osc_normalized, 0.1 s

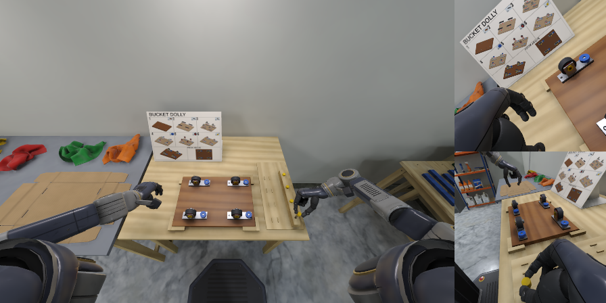R 342 -309 98, -60 35 -72, 50 86 0, 5, tips 15 32 124, 16 59 125, 6 44 67, -10 40 59, -21 40 53. L 381 301 138, 0 0 -100, -100 0 0, 42, tips 15 -18 124, 24 -75 125, 6 -76 125, -10 -40 66, -21 -40 59. Base. Head 0 49. Camera 111 0 756, 66 0 -75, 0 -100 0

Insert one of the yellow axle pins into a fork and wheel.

[-0.016, 0.089, 0.108, -0.038, -0.072, 0.037, 1.00, 0.001, 0.010, -0.004, 0.004, -0.014, -0.002, 0.000, 0.000, 0.000, 0.000, 0.000, 0.000, 0.000, 0.000, 0.000, 0.000, 0.000, 0.000, 0.000, 0.000, 0.000, 0.12, 0.000, 0.000, 0.000, 0.000, 0.000, 0.000, 0.000, 0.000, 0.000, 0.000, 0.000, 0.000, 0.000, 0.000, 0.000, 0.000, 0.000, 0.000, 0.000, 0.000]
